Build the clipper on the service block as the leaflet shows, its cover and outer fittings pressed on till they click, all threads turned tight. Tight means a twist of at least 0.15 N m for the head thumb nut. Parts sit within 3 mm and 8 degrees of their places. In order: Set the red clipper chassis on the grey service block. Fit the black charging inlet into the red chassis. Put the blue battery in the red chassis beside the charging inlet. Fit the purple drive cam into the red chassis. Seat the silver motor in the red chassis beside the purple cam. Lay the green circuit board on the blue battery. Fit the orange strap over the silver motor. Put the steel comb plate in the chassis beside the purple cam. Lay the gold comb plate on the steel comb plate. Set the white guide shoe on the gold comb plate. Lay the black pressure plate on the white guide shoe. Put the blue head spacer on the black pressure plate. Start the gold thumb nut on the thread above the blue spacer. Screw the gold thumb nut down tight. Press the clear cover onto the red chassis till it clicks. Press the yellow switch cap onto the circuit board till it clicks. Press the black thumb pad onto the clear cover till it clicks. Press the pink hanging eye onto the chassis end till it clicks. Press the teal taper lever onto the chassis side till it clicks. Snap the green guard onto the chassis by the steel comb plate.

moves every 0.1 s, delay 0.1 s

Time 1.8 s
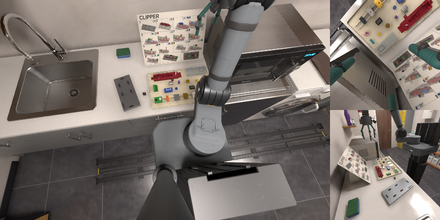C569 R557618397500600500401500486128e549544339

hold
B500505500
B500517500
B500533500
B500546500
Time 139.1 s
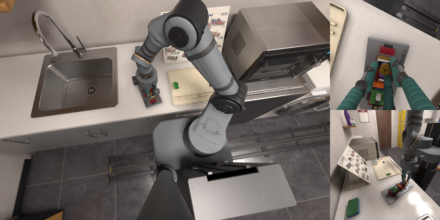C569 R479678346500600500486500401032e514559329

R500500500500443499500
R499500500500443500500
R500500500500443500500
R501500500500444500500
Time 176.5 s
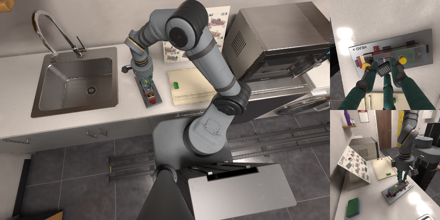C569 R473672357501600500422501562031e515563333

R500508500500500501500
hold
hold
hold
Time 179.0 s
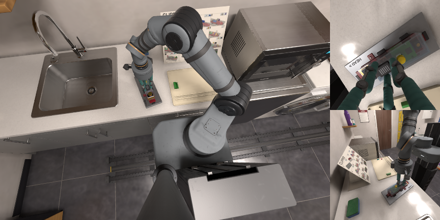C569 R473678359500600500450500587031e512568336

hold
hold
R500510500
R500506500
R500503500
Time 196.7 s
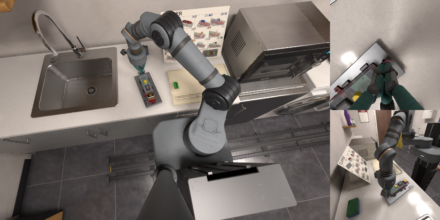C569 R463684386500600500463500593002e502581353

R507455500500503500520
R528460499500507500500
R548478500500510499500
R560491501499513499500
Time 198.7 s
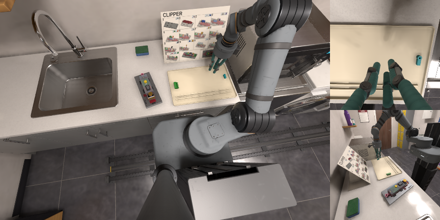C569 R580671385500600500564500577022e576561339

R557514499500513500500
R544522500500511499500
R530527501500508499500
R514523501501504499500
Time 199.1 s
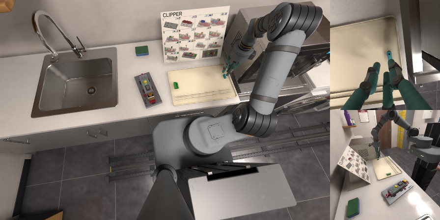C569 R602679385499600499577501563022e590567340

R503516501501501499500
R499508499
R499502500
hold
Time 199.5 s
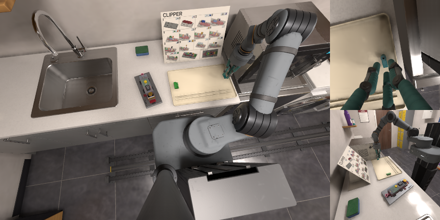C569 R605685385500600500579500562022e593572342

hold
R500507500
R501513500500499500500
R501513500
R500510500500500500478
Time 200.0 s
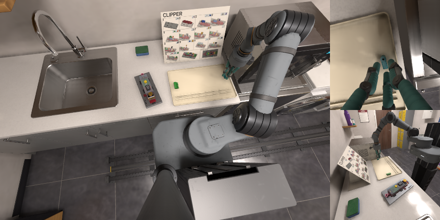C569 R605688385500600500578500562022e593574343

hold
R500501500
hold
hold
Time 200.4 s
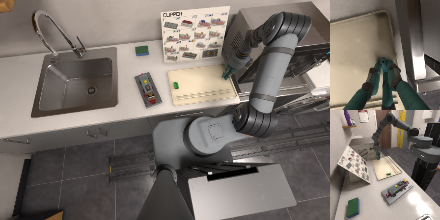C569 R605690385500600500578500562016e593576344

hold
R500498500
R500491500
R499481500500497500500
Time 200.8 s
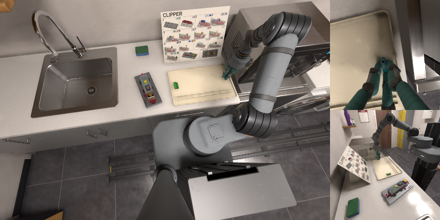C569 R605690385500600500578500562015e593575344

R492467498500484500500
R483457496500470500500
R469462491499461500500
R457473488499456500500
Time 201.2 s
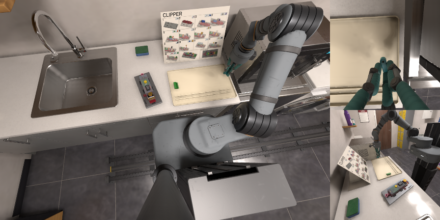C569 R601676384500600501561499579015e590566339

R451485487499455500500
R451493487499454500500e475490489
R453498487499455500500
R454499487499455501500
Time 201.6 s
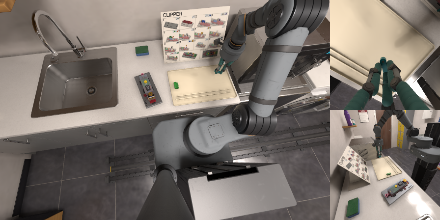C569 R581668379501600501498499600015e579558332

R455500488499455501500
R456500489499455501500
R457499488499455501500
R458498488500455500500
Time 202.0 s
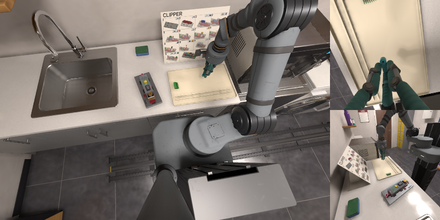C569 R562668374500600500434500576015e568555330

R459499488500456500500
R459499489499456501500
R459499489499455501500e480500498
R459499489499455500500e478502497
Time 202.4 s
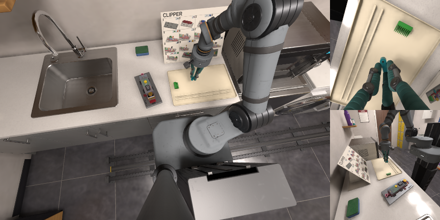C569 R543667369500600500401500516015e558552329

R459499489500456500500
R458499489500455501500
R458500489500455501500
R458499489500456500500
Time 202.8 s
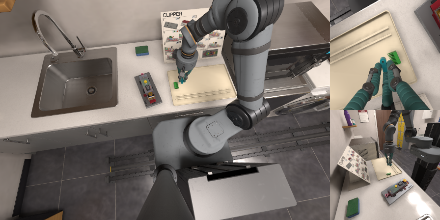C569 R524667364500600500414500449015e548552329

R458499489500456500500
R457499488499455500500
R456499488499455500500
R454499488500455501500
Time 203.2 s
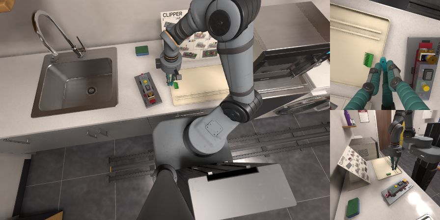C569 R506667359500600500466500406015e536553329

R452499487500456501500
R451499486500456500500
R448501486500455500500e465511499
R447506486500457501500
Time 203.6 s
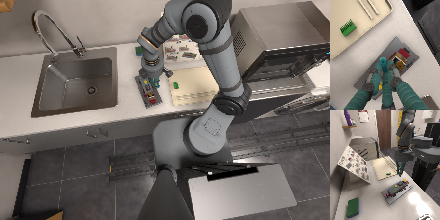C569 R484666353500600500534500406015e522554330

R457514488500466501500
R470521492500477501500
R485521497500489501500
R496515500500497501500
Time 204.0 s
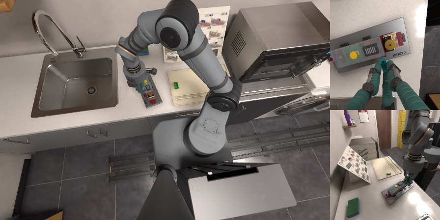C569 R466672348501600500576499435015e507561330

R501507500
R502502500
R501500500500500500500
R500500500
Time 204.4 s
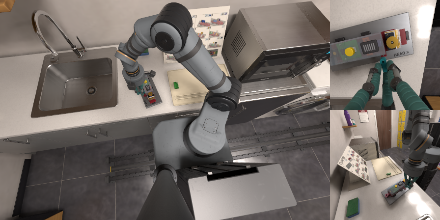C569 R464676348500600500578500438015e505563331

hold
R500501500
R501503499500501500500
R501507499
R500510500
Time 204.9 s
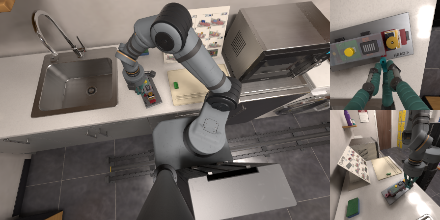C569 R464677348500600500578500437015e505564331

R499510501
R500510500
R500509500
R500507500
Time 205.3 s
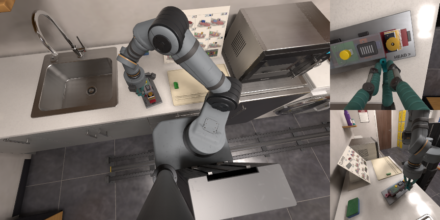C569 R464681348500600500578500437015e503566331

R500505500
R500504500
R500504500
R500504500
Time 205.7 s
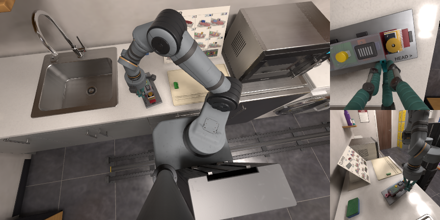C569 R464684348500600500578500437015e502568332

R500504500
R500503500
hold
hold
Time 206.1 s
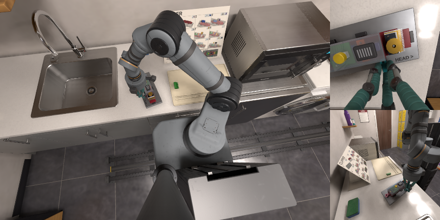C569 R464685348500600500578500437015e502569332

hold
R500500500500500500510
R500500500500500500507
hold
hold
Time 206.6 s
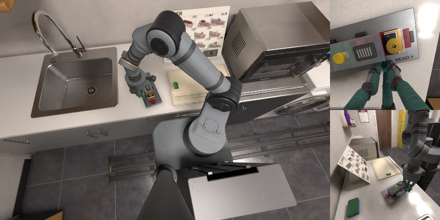C569 R464685348500600500578500437019e502569332

R500498500
R500495500
R501492500
R500492500
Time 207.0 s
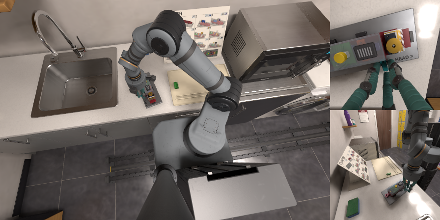C569 R464684348500600500578500437022e502568332

R500494500
hold
hold
hold
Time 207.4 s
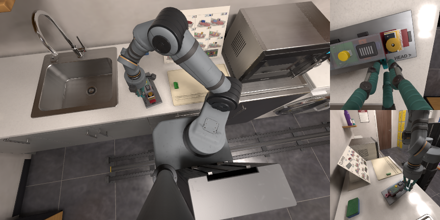C569 R464682348500600500578500437022e503566332

R505500502
R509500503500499500478
R507500503
hold
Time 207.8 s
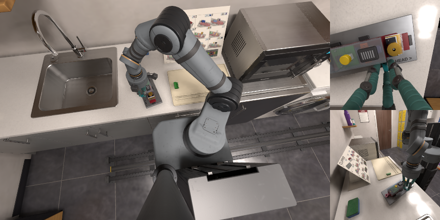C569 R467682349500600500578500438019e504566332

hold
hold
hold
hold
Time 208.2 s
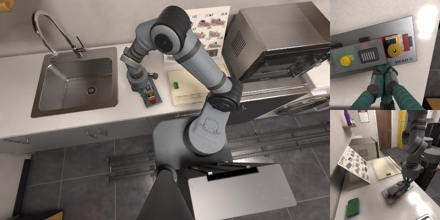C569 R467682349500600500578500438002e505566332

R500502500
R500504500
R500505500
R500505500
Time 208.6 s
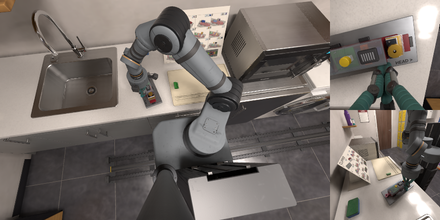C569 R467683349500600500578500438002e504566332

R500506500
R500508500
R500510500
R500512500
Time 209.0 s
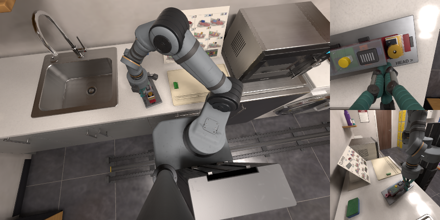C569 R466684350500600500578501438002e503567333

R500514500
R500514500
R500515500
R498501502500500500500
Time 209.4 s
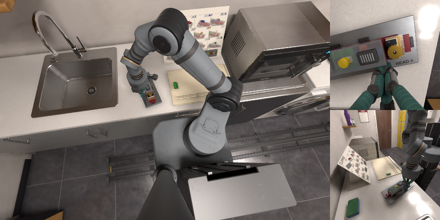C569 R466684350500600501578501438002e503567333

hold
hold
R501502499
hold
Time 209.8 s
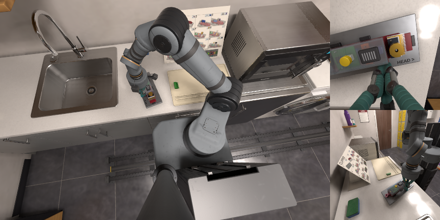C569 R466683350499600501578501438002e504567332

hold
R501497499
R501489499
R502473501500502500500
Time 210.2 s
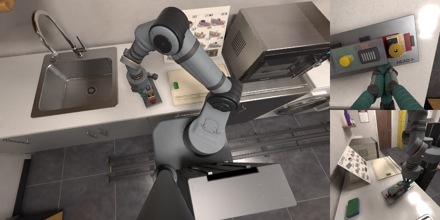C569 R467682349500600501578501438002e504567332

R506459503500505500540
R521463508500513499540
R541479515499524499540
R554493521499532499540
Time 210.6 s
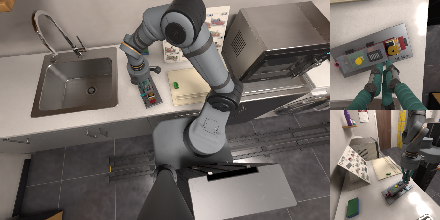C569 R473668352500600501568501427013e512558330

R558501522499536500540
R557504521500538500540
R556505520500538499533
R555510519499537499500e532503508
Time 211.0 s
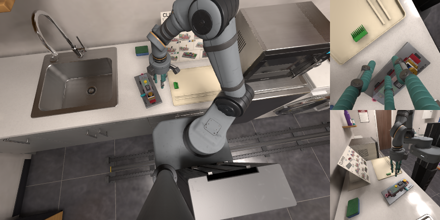C569 R498668361500600500519500402049e528554332

R554515520500535499500e530508509
R545522516500529499500
R531528511500522499500
R516526506500513499500
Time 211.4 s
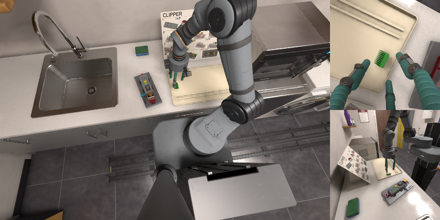C569 R519676369500600499470499405068e540557337

R505519502501505500500
R501510500501501500500
R500504499
hold
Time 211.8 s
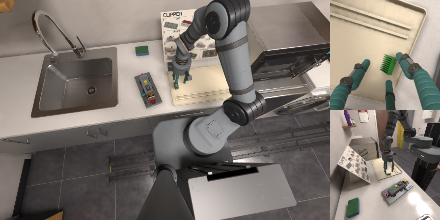C569 R522684369500600499462499408068e541562341

hold
R500501500
R500507500
R499514501501499500500
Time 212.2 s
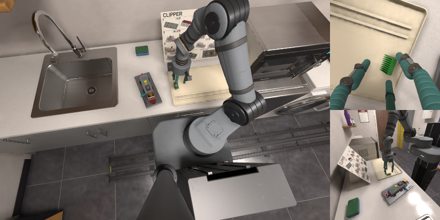C569 R522684369501600499462500407068e541562341

R499514502
R500511501500500500460
R500506500500500501460
R500501500500500501460
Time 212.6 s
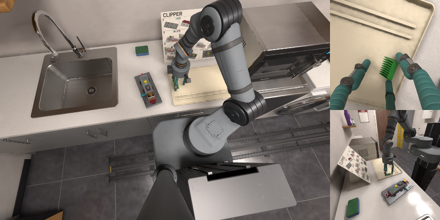C569 R522690370501600500463500407065e539566343

R500499500500500500460
R500500500500500500460
R500500500500500500490
R500500500500500500490
